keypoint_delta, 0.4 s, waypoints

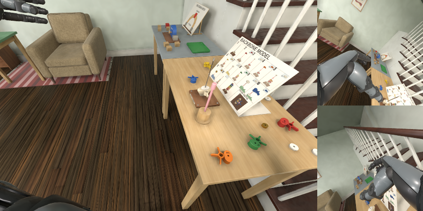R 405 97 295, -61 26 74, 69 -29 67, 49, tips 17 1 124, 28 90 125, 6 44 75, -13 40 67. L -297 68 402, 87 28 40, 44 -10 -89, 96, tips 17 13 122, 29 -106 123, 6 -107 125, -18 -107 121. Base. Head 16 45. Camera 1327, 0 71 70, 100 0 0

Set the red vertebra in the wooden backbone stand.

R551546532519544489516566483t500502500i500499501m500500499r500500499 L500500500 B500500500
